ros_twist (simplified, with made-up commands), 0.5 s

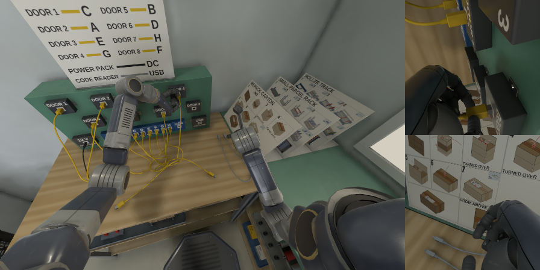R 508 -232 175, 60 28 -75, 24 -96 -16, 14, tips 17 27 106, 17 67 108, 6 43 74, -10 41 66, -22 39 60. L 685 -1 293, 56 -83 -7, 6 -4 100, 2, tips 17 -34 107, 18 -57 109, 7 -45 63, -10 -43 56, -22 -42 51. Base. Head -9 48. Camera 111 -13 648, 66 -11 -74, -16 -99 0

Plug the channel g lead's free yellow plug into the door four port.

right_twist: {linear: {x: -0.001, y: 0.000, z: 0.000}, angular: {x: 0.00, y: 0.00, z: 0.00}}
right_gripper: {position: 0.014}
right_thumb: {thumb_x: 0.000, thumb_y: 0.000, thumb_z: 0.000}
right_index: {index_x: 0.000, index_y: 0.000, index_z: 0.000}
right_middle: {middle_x: 0.000, middle_y: 0.000, middle_z: 0.000}
right_ring: {ring_x: 0.000, ring_y: 0.000, ring_z: 0.000}
right_little: {little_x: 0.000, little_y: 0.000, little_z: 0.000}
left_twist: {linear: {x: 0.019, y: 0.003, z: 0.006}, angular: {x: 0.00, y: 0.00, z: 0.00}}
left_gripper: {position: 0.000}
left_thumb: {thumb_x: 0.000, thumb_y: 0.000, thumb_z: 0.000}
left_index: {index_x: 0.000, index_y: 0.000, index_z: 0.000}
left_middle: {middle_x: 0.000, middle_y: 0.000, middle_z: 0.000}
left_ring: {ring_x: 0.000, ring_y: 0.000, ring_z: 0.000}
left_little: {little_x: 0.000, little_y: 0.000, little_z: 0.000}
cmd_vel: {linear: {x: 0.000, y: 0.000}, angular: {z: 0.000}}
head: {pan: 0.00, tilt: 0.00}
